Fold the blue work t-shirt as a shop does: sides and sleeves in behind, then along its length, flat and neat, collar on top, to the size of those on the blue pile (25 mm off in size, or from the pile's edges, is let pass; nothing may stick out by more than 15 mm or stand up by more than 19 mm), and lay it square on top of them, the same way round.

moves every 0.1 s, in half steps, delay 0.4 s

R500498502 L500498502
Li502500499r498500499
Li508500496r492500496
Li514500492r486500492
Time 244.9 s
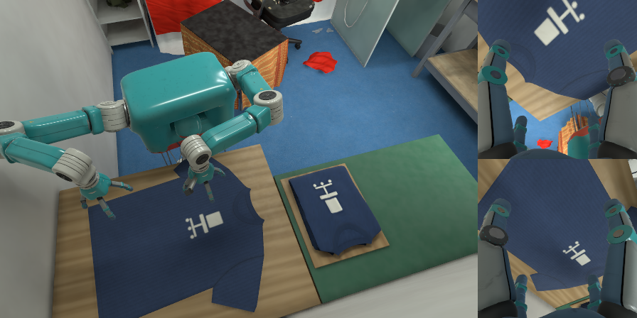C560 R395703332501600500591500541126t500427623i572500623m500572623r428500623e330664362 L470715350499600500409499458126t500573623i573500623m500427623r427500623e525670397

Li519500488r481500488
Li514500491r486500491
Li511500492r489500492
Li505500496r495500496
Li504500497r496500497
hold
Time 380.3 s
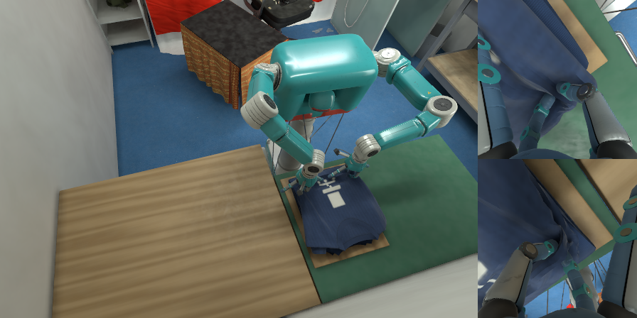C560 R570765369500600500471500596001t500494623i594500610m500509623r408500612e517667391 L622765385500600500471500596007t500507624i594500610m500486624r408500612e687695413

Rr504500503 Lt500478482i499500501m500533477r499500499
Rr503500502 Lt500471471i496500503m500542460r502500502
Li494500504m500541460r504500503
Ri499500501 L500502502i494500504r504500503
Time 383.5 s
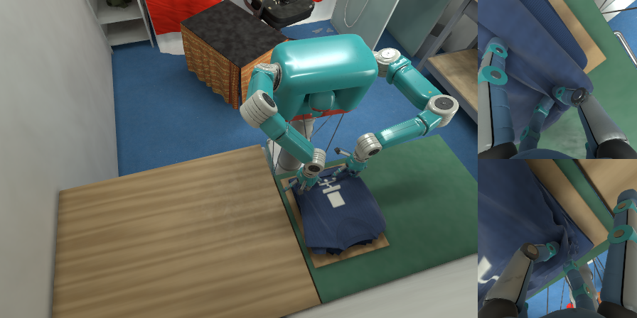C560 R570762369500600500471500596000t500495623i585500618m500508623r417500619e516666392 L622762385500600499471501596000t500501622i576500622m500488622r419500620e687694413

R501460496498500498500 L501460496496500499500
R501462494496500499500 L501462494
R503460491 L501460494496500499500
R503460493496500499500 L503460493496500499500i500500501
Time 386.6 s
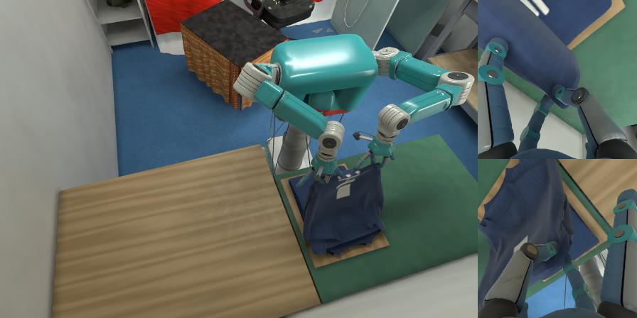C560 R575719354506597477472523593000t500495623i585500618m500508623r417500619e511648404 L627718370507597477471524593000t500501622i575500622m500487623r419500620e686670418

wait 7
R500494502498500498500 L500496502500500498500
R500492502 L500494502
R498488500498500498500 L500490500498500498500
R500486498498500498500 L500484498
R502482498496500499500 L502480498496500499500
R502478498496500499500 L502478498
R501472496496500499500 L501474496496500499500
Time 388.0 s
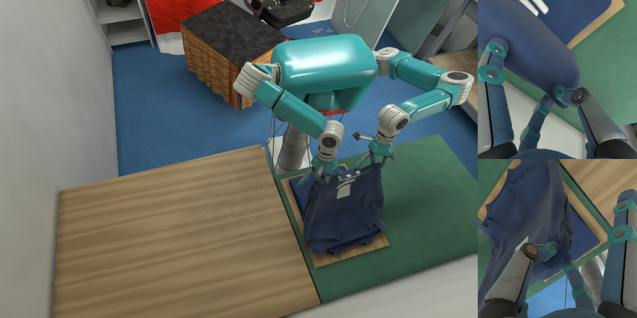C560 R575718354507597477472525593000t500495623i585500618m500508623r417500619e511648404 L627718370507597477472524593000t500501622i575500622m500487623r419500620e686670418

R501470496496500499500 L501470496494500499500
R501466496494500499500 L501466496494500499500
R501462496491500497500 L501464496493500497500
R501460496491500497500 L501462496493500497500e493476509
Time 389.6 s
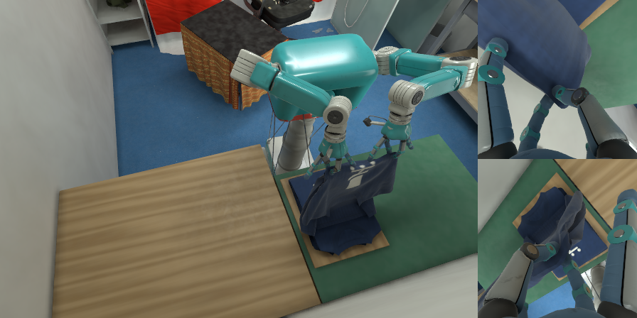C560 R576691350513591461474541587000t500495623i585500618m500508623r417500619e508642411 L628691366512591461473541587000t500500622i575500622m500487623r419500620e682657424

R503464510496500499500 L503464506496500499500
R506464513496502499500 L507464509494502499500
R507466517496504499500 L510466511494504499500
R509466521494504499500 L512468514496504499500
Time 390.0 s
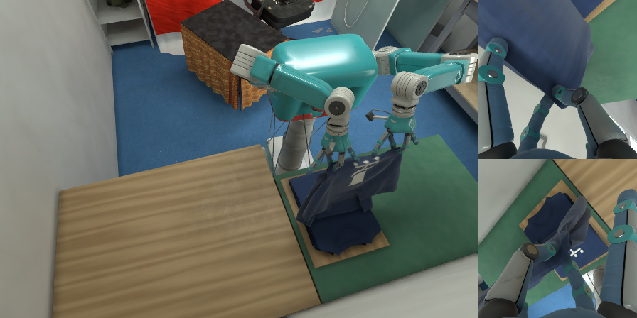C560 R576684350513589457474545585000t500495623i585500618m500508623r417500619e508639413 L628684366513589457474545586000t500500622i575500622m500487623r419500620e681654425

R512466525494504499500 L513466516496504499500
R512468527496504499500 L515466518496504499500
R514468528498506498500 L515468518496506499500
R514468528496506499500 L515470518498506498500
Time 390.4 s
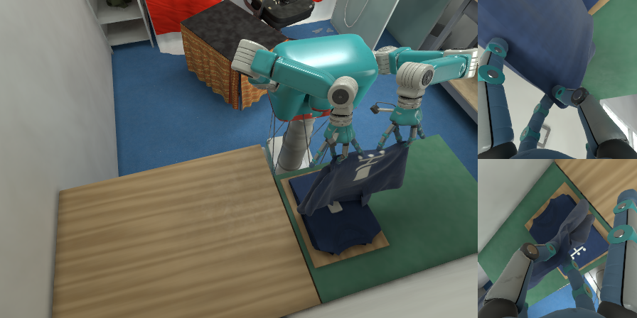C560 R577677353513588454476548584000t500495623i585500618m500508623r417500619e509637416 L630677367513588454476548584000t500500622i575500622m500487623r418500620e682651428

R514470528496506501500 L515472518498506498500
R512474528498506500500 L515474518498504498500
R512476527498504498500 L515476518498504498500
R509480521498504498500 L512480514498504500500
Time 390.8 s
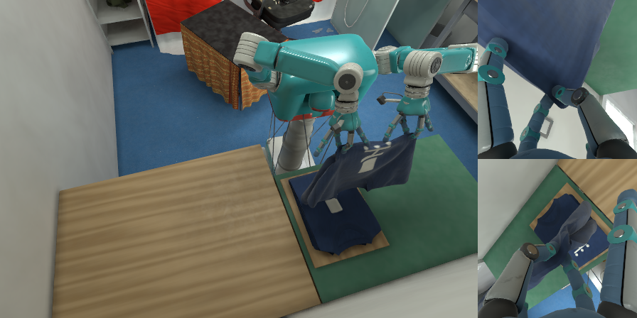C560 R580670358513586451480551584000t500495623i585500618m500508623r417500619e510634419 L633670371512586451480551584000t500500622i575500622m500487623r418500620e685649431

R507482519498504500500 L508482513498504500500
R506486515 L508486511
R506488513498502500500 L507488509498502500500
R503490510 L503492506
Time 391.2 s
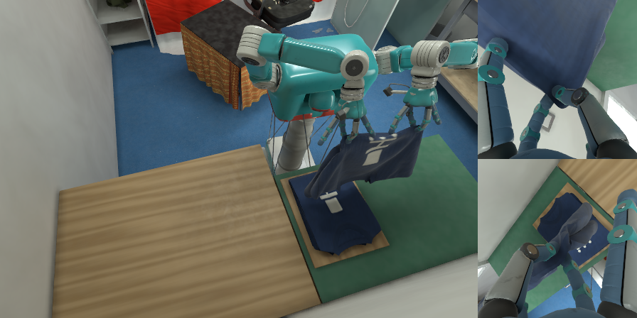C560 R583665363511585449483552583000t500495623i585500618m500508623r417500619e512631423 L637665374511585449483552584000t500500622i575500622m500487623r418500620e689647434

R503494508 L501494504
R501496504
L500496502
hold
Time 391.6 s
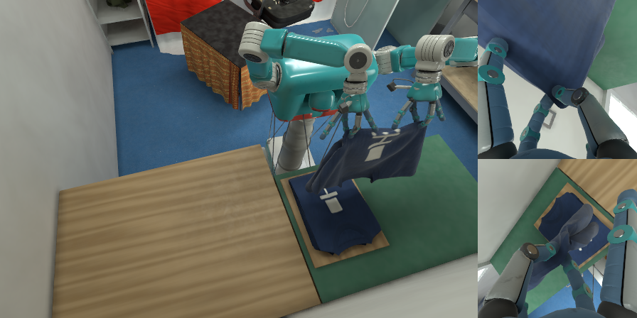C560 R584663366510585447485553583000t500495623i585500618m500508623r417500619e514630425 L638663376509585448485553583000t500500622i575500622m500487623r418500619e691647436

hold
hold
hold
hold
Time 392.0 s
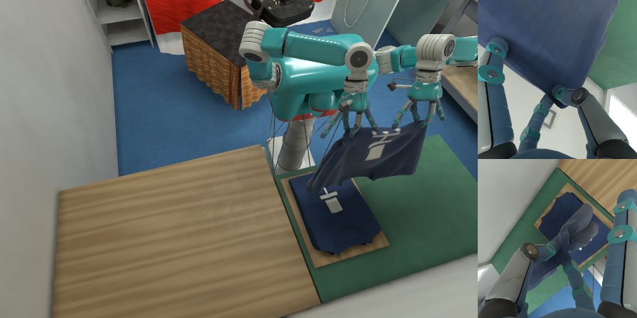C560 R584663367510585448485553583000t500495623i585500618m500508623r417500619e514629425 L638663376509585448485553583000t500500622i575500622m500487623r418500619e691646436

hold
B498500496
B495500490
B492500481
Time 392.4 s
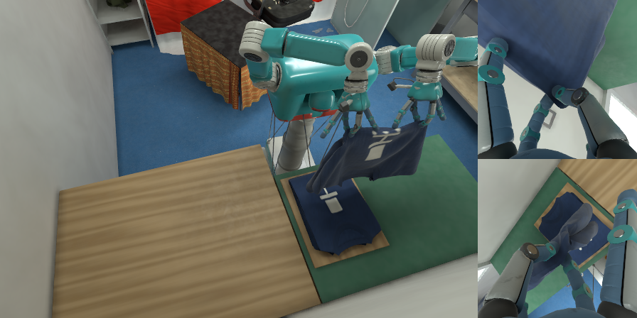C560 R584663367510585448485553583000t500495623i585500618m500508623r417500619e514629425 L638663376509585448485553583000t500500622i575500622m500487623r418500619e691646436

B489500473
R497496505e501496506 L497496505 B486499467
B483498460
B481497451
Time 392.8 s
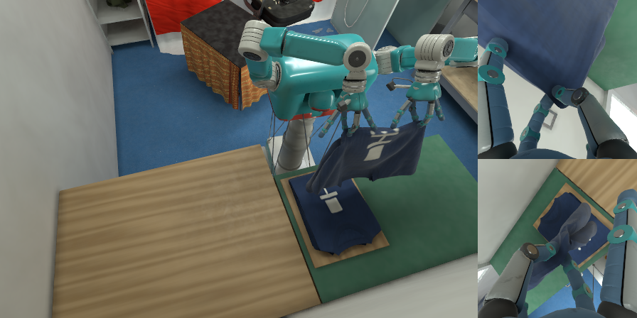C560 R583663368509585448486553584000t500495623i585500618m500508623r417500619e514629427 L637663376508585448486553584000t500500622i575500622m500487623r418500619e691646436

R499496504 B478497442
L498496502 B475496432
R499496504500502500500 B473495421
L498496502500502500500 B471495409
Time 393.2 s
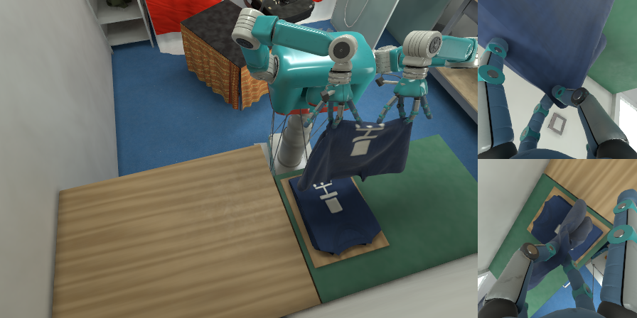C560 R572663376504585447494553584000t500495623i585500618m500508623r417500619e509629440 L627663380504585447494553585000t500500622i575500622m500487623r417500619e686646434

R498498500 B469494403
R498498500 L498498500 B468493398
B468491395
B468489394
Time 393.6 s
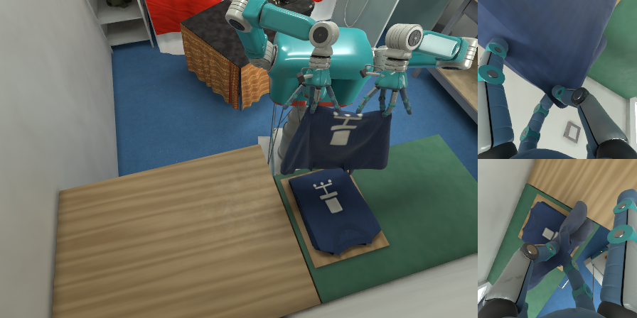C560 R554663394495585447508553584000t500495623i585500618m500508623r417500619e503629470 L609663389495585447508553584000t500500622i575500622m500487623r417500619e676646432

L500498500 B467488391
B466487388
B466485388
B466483389
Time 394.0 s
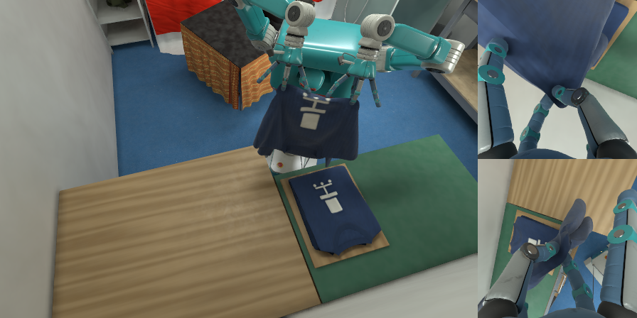C560 R537663416485585449525553581000t500495623i585500618m500508623r417500619e502629496 L590663400484585449525553581000t500500622i575500622m500487623r417500619e666646430

R500498500 B466482390
B466480391
B466478393
L500498500 B467477395
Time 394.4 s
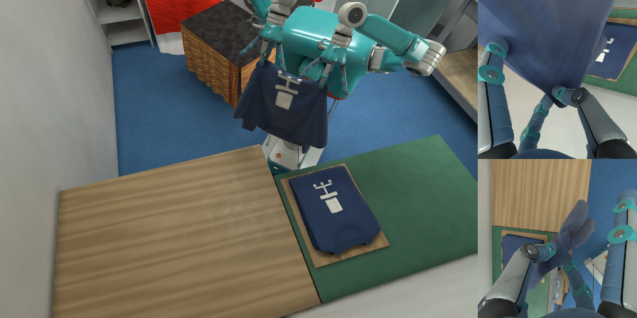C560 R522663447473585454544553572000t500495623i585500618m500508623r417500619e507629533 L569663418473585455544553573000t500500622i575500622m500487623r417500619e650646428

B468475398
B469473402
B471471406
B473469412
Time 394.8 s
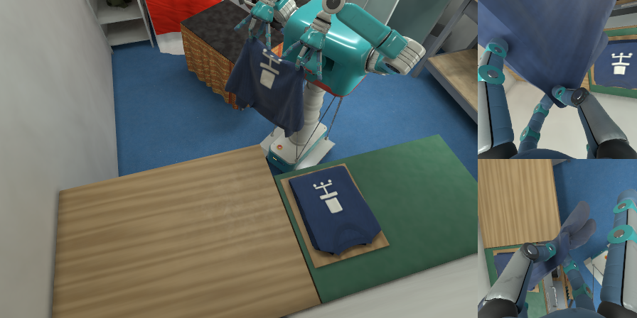C560 R514663482462585463561553558000t500495623i585500618m500508623r417500619e524629573 L551663442462585464561553558000t500500622i575500622m500487623r417500619e631646431

B475468417
B476466422
B478465428
L502498500 B481463436
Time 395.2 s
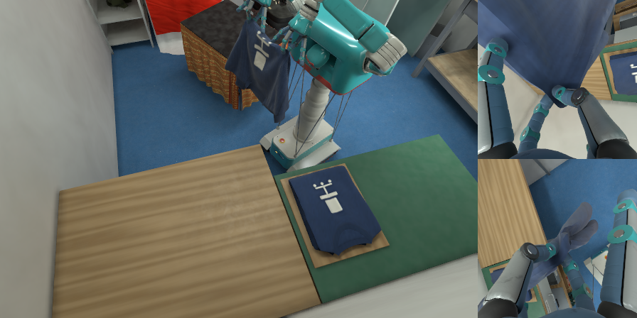C560 R514663506456585470570553547000t500495623i585500618m500508623r417500619e537629591 L544663460456585471571553547000t500500622i575500622m500487623r417500619e621646435

R498498498 B484462442
B487461448
L502498498 B489460455
R500496500 B492459469
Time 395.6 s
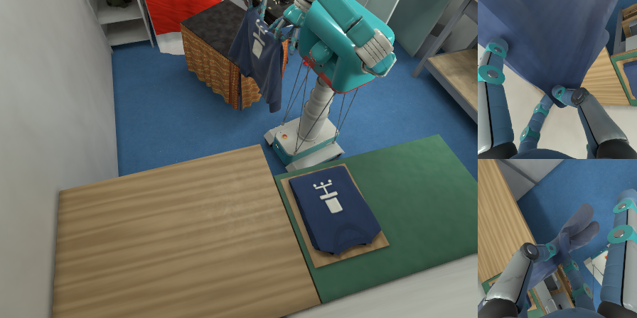C560 R516663524452585477576553537000t500495623i585500618m500508623r417500619e552629606 L539663475452585477576553537000t500500622i575500622m500487623r417500619e612646440

R502498498 B496458481
B502457496
L498498500 B508456516
R497498494 L499498494500498500500 B513456522
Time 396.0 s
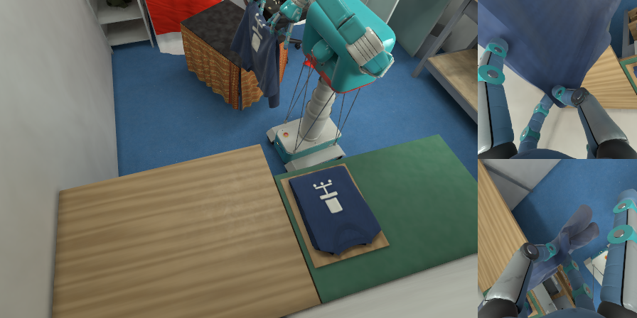C560 R517663535450585481579553530000t500495623i585500618m500508623r417500619e561629613 L536663483450585481579553530000t500500622i575500622m500487623r417500619e606646442

R503496495500498500500 B519456523
L502496502 B525457523
B531458523
B537458523
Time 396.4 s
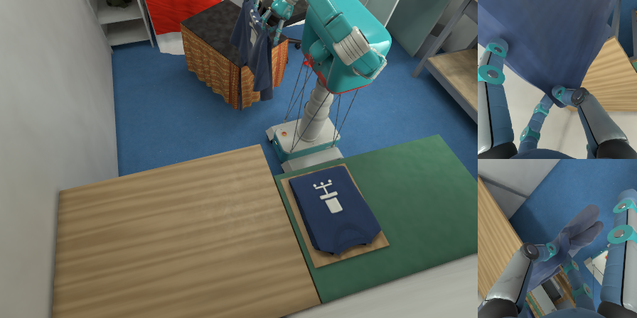C560 R512663540449585484581553525000t500495623i585500618m500508623r417500619e563629617 L528663487449585484581553525000t500500622i575500622m500487623r417500619e595646443

B542459523
B547460524
B552461524
B556462524
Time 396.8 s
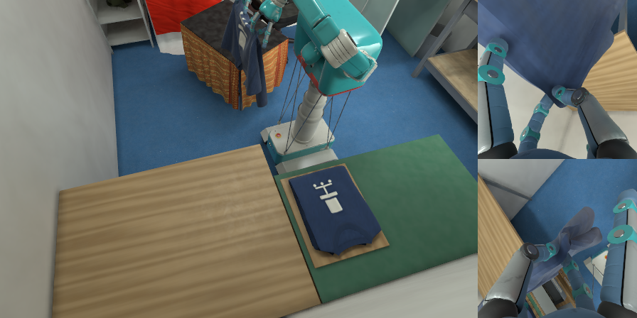C560 R497663535449585484581553526000t500495623i585500618m500508623r417500619e547629612 L514663483449585484581553525000t500500622i575500622m500487623r417500619e580646438

B559463524
B562465525
B565466525
B568467525
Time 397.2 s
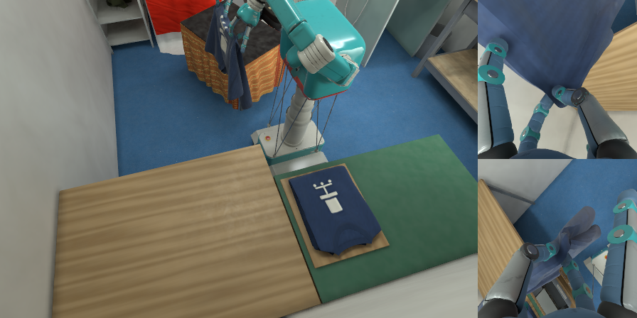C560 R478663529449585484581553526000t500495623i585500618m500508623r417500619e531629607 L495663477449585484581553525000t500500622i575500622m500487623r417500619e564646433

B569469526
B570470526
B571472526
B572473527
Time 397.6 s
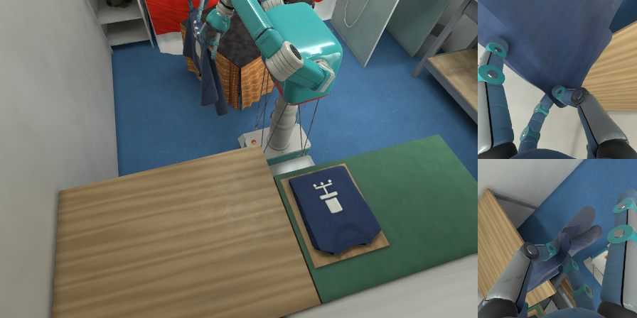C560 R451663520449585484581553526000t500495623i585500618m500508623r417500619e504629598 L467663468449585484581553526000t500500622i575500622m500487623r417500619e537646424

B571475527
B570476527
R504496499 B570478527
L504496499 B568479528
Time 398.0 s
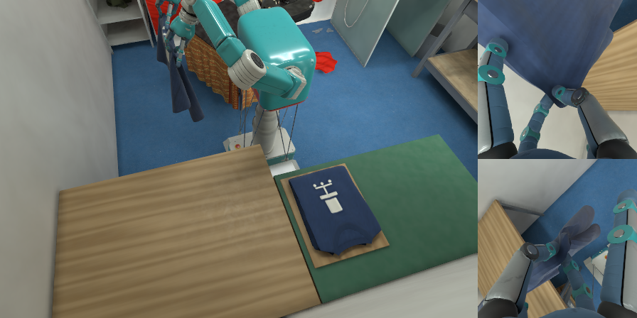C560 R421663511449585484581553526000t500495623i585500618m500508623r417500619e474629589 L437663458449585484581553526000t500500622i575500622m500487623r417500619e507646415

B565480528
B563482528
B561483528
B557484528
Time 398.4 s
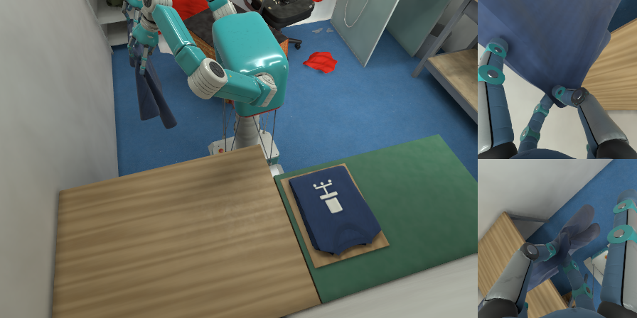C560 R391663501449585484581553526000t500495623i585500618m500508623r417500619e444629579 L407663449449585484581553526000t500500622i575500622m500487623r417500619e477646405

B553485528
B549486528
B544487528
B539488528
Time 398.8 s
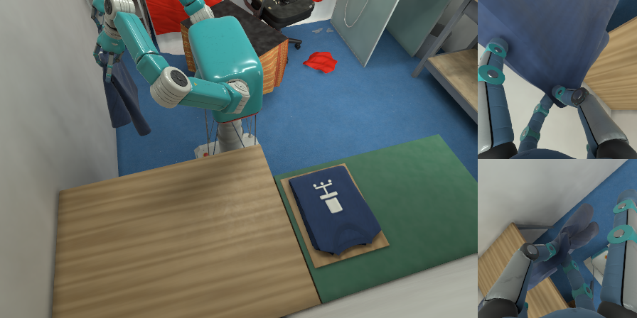C560 R364663492450585484581553526000t500495623i585500618m500508623r417500619e417629570 L380663440450585484581553526000t500500622i575500622m500487623r417500619e450646396

B535489528
B529489528
B523490528
B518490528
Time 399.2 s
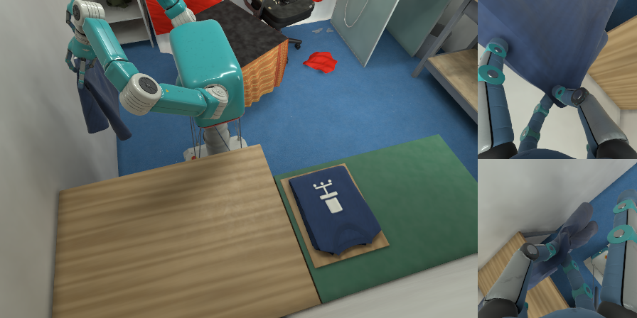C560 R344663485450585484581553526000t500495623i585500618m500508623r417500619e396629563 L360663433450585484581553526000t500500622i575500622m500487623r417500619e429646389

B512491527
B506491522
B502492514
B502493511
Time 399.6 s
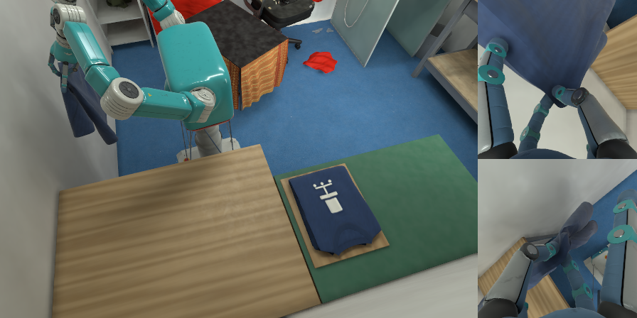C560 R332663481450585483581553526000t500495623i585500618m500508623r417500619e383629559 L349663429450585484581553526000t500500622i575500622m500487623r417500619e416646385

B503493515
B505494523
B508494530
B510495537
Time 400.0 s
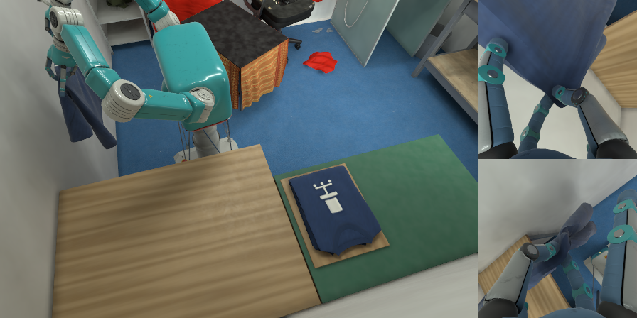C560 R330663476450585481579553530000t500495623i585500618m500508623r417500619e376629555 L349663424450585481579553530000t500500622i575500622m500487623r417500619e418646383

B512496547
R502498498 L502498498 B514498553
B516499560
B518501565
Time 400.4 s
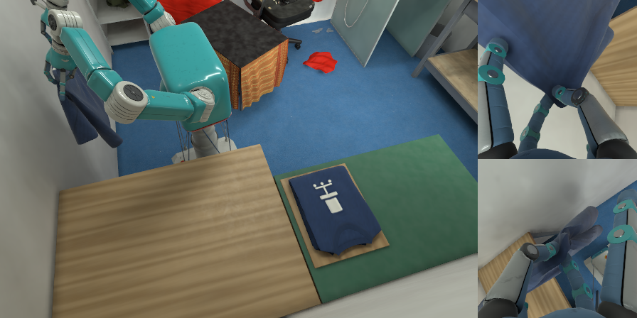C560 R328663469451585478578553534000t500495623i585500618m500508623r417500619e371629552 L350663419451585479578553534000t500500622i575500622m500487623r417500619e420646381

L502496500 B521503568
B522505570
B523507570
R502496500 B525510569
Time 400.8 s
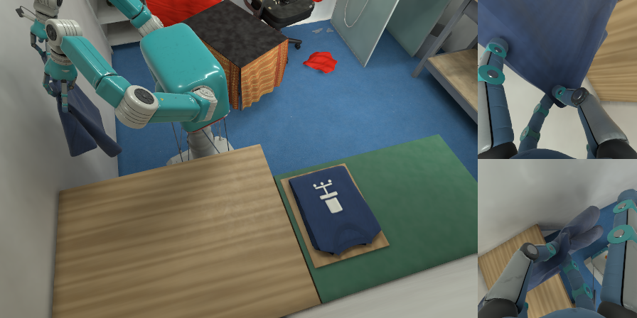C560 R326663451455585472572553545000t500495623i585500618m500508623r417500619e358629540 L355663404455585472572553544000t500500622i575500622m500487623r417500619e428647377

L502498500 B526512561
R500498498 B527514556
B528517558
B529519560
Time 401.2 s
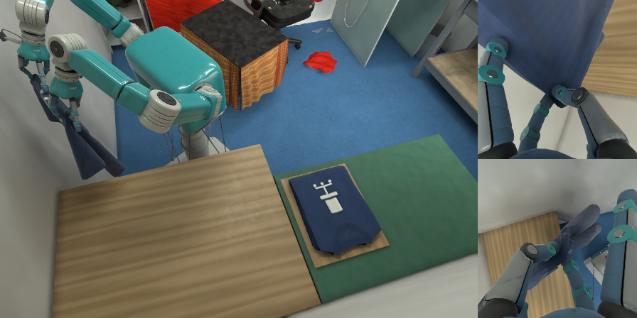C560 R329663420463585462559553561000t500495623i585500618m500508623r417500619e339629515 L368663381463585462559553560000t500500622i575500622m500487623r417500619e445646373

B529521561
B530523562
B530525562
B530528561
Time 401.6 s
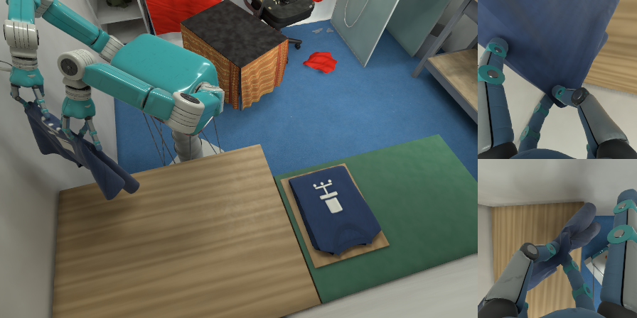C560 R338663389473585454543553573000t500495623i585500618m500508623r417500619e325629484 L385663361473585454543553573000t500500622i575500622m500487623r417500619e462647372

B529530560
B528532558
B526534555
B525537552
